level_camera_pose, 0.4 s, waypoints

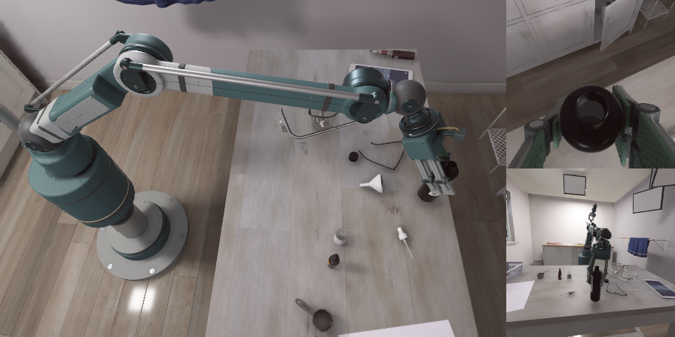R 470 872 448, 51 79 -33, -55 0 -84, 54. Camera 1891, -8 86 50, 100 9 0
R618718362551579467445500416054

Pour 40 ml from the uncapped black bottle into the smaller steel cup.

R614705359551579467446500416053
